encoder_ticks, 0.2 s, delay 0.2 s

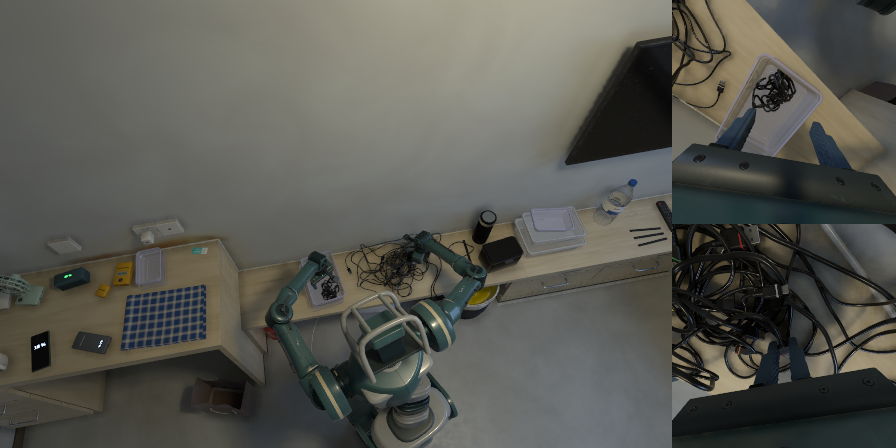R joints 31 64 -48 80 70 -74 -23, 420 -477 25, -1 -1 -100, 53 -85 0, 15. L joints 99 4 -116 69 -71 70 67, 514 -6 181, -1 0 -100, -13 99 0, 75. Torso joints 150. Base. Camera -240 236 1998, 46 -21 -86, -52 -85 -7
2400,2781,1505,2954,2843,1208,1791,15,3175,2090,728,2834,1241,2848,2813,75,150,0,0,2048

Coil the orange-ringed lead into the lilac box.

2450,2851,1508,3057,2891,1137,1837,0,3174,2090,728,2834,1241,2847,2813,75,151,0,0,2048
